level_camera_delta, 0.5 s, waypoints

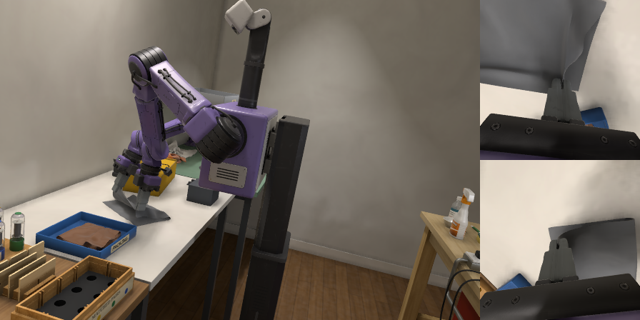R -393 498 1392, -31 93 -22, 67 37 64, 2. L -267 502 1259, -12 99 -8, 68 2 -73, 2. Base. Camera 554, 4 22 98, 99 -17 0

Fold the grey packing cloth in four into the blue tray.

R492514494494499505501 L488512492492497481501 B500500500
